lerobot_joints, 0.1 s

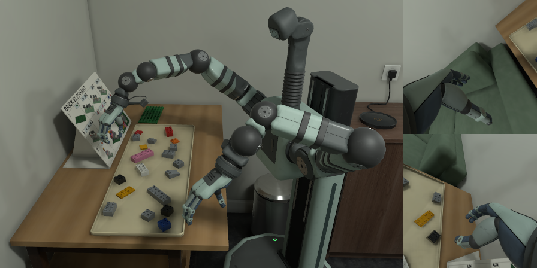R joints 133 19 42 64 35 -37 -56, 647 -161 977, -1 -1 -100, 87 50 -1, 43, tips 13 12 104, 20 67 106, 5 68 105, -8 34 55. L joints 167 53 40 109 72 -14 -36, 468 338 1010, 0 -1 -100, -99 -15 0, 81, tips 13 10 103, 18 -89 104, 3 -89 105, -11 -90 102. Torso joints 571. Base. Camera 674 980 1586, -26 -84 -48, -96 29 0
{"right_j1.pos": 133.0, "right_j2.pos": 19.4, "right_j3.pos": 41.8, "right_j4.pos": 64.4, "right_j5.pos": 34.9, "right_j6.pos": -36.9, "right_j7.pos": -56.0, "right_grip.pos": 53, "right_thumb_x.pos": 12.8, "right_thumb_y.pos": 11.9, "right_thumb_z.pos": 104.5, "right_index_x.pos": 19.5, "right_index_y.pos": 67.0, "right_index_z.pos": 105.5, "right_middle_x.pos": 5.3, "right_middle_y.pos": 67.6, "right_middle_z.pos": 105.3, "right_ring_x.pos": -8.2, "right_ring_y.pos": 34.1, "right_ring_z.pos": 55.3, "left_j1.pos": 167.4, "left_j2.pos": 53.4, "left_j3.pos": 40.5, "left_j4.pos": 108.7, "left_j5.pos": 72.2, "left_j6.pos": -13.6, "left_j7.pos": -35.7, "left_grip.pos": 100, "left_thumb_x.pos": 12.6, "left_thumb_y.pos": 10.3, "left_thumb_z.pos": 103.3, "left_index_x.pos": 17.7, "left_index_y.pos": -89.0, "left_index_z.pos": 104.3, "left_middle_x.pos": 3.4, "left_middle_y.pos": -89.5, "left_middle_z.pos": 105.3, "left_ring_x.pos": -10.6, "left_ring_y.pos": -90.1, "left_ring_z.pos": 102.1, "t1.pos": 571.4, "forward.pos": 0.0, "left.pos": 0.0, "turn_left.pos": 0.0}

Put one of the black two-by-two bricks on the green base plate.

{"right_j1.pos": 130.2, "right_j2.pos": 22.0, "right_j3.pos": 42.0, "right_j4.pos": 69.8, "right_j5.pos": 32.4, "right_j6.pos": -30.5, "right_j7.pos": -55.1, "right_grip.pos": 52, "right_thumb_x.pos": 12.8, "right_thumb_y.pos": 12.1, "right_thumb_z.pos": 104.5, "right_index_x.pos": 19.5, "right_index_y.pos": 66.3, "right_index_z.pos": 105.5, "right_middle_x.pos": 5.3, "right_middle_y.pos": 66.9, "right_middle_z.pos": 105.3, "right_ring_x.pos": -8.2, "right_ring_y.pos": 33.6, "right_ring_z.pos": 55.8, "left_j1.pos": 167.3, "left_j2.pos": 53.5, "left_j3.pos": 40.4, "left_j4.pos": 109.0, "left_j5.pos": 72.1, "left_j6.pos": -13.4, "left_j7.pos": -35.5, "left_grip.pos": 100, "left_thumb_x.pos": 12.6, "left_thumb_y.pos": 10.3, "left_thumb_z.pos": 103.3, "left_index_x.pos": 17.7, "left_index_y.pos": -89.0, "left_index_z.pos": 104.3, "left_middle_x.pos": 3.4, "left_middle_y.pos": -89.5, "left_middle_z.pos": 105.3, "left_ring_x.pos": -10.6, "left_ring_y.pos": -90.1, "left_ring_z.pos": 102.1, "t1.pos": 571.4, "forward.pos": -0.2, "left.pos": 0.2, "turn_left.pos": 0.0}
